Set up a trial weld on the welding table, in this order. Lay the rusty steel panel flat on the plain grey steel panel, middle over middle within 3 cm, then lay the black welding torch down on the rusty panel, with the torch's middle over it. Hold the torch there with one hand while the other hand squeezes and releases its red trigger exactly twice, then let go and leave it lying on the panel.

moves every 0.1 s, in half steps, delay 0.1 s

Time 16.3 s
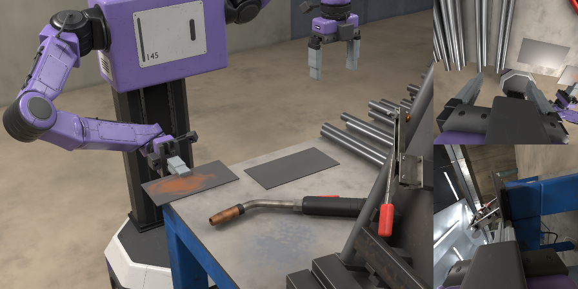C527 R471651521547502412499600502003e389610523 L560607554500600500411500454094e562534636

R570442511523498513500
R602450517525498514500
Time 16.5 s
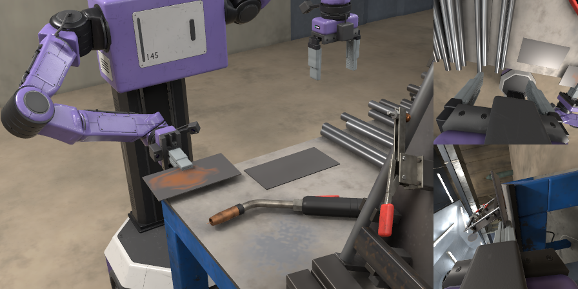C527 R474647521546509412496600508003e389606522 L560607554500600500411500454094e562534636

R621462521525498514500e597490492
R633470525526498512500e606502502
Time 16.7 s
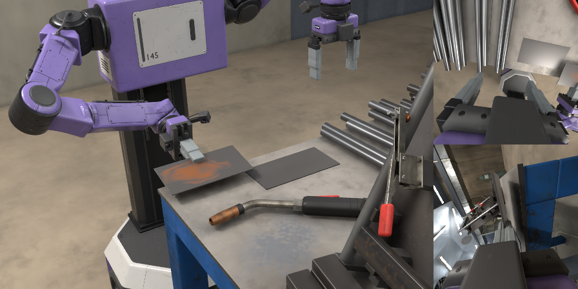C527 R482643522546518413492598516003e394604520 L560607554500600500411500453094e562534636

R635474525526498512500e608508510
R637474526526498512500e608508517
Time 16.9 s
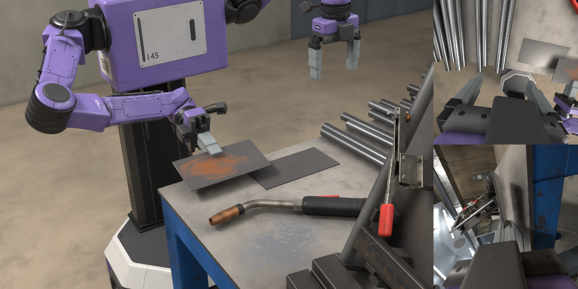C527 R492641524545526415488596523003e403604520 L560607554500600500411500453094e562534636

R637474524527498515500e607510525
R637474524527500515500e609508532
